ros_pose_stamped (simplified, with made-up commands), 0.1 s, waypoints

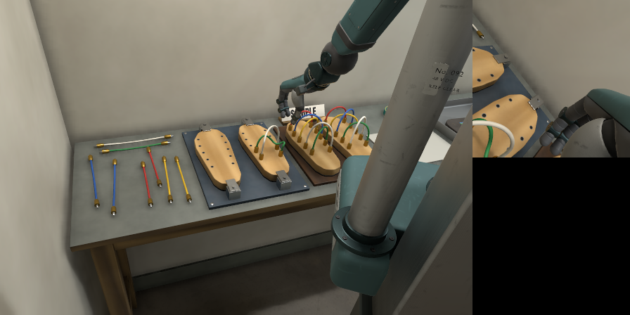R 396 333 126, 2 -2 -100, 70 71 0, 22, tips 15 28 124, 21 65 125, 4 66 125. Base. Camera -436 279 612, 77 18 -61, 27 -96 6
pose: {position: {x: 0.3959, y: 0.3335, z: 0.1257}, orientation: {x: 0.380, y: 0.925, z: -0.007, w: 0.013}}
gripper: {position: 0.0223}
thumb: {thumb_x: 0.0150, thumb_y: 0.0281, thumb_z: 0.1240}
index: {index_x: 0.0213, index_y: 0.0652, index_z: 0.1251}
middle: {middle_x: 0.0041, middle_y: 0.0657, middle_z: 0.1246}
base: {forward: 0.0000, left: 0.0000, turn_left: 0.000}

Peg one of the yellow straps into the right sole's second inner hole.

pose: {position: {x: 0.3961, y: 0.3335, z: 0.1254}, orientation: {x: 0.380, y: 0.925, z: -0.007, w: 0.014}}
gripper: {position: 0.0410}
thumb: {thumb_x: 0.0150, thumb_y: 0.0051, thumb_z: 0.1261}
index: {index_x: 0.0182, index_y: 0.0913, index_z: 0.1268}
middle: {middle_x: 0.0051, middle_y: 0.0469, middle_z: 0.1023}
base: {forward: 0.0001, left: 0.0000, turn_left: 0.000}
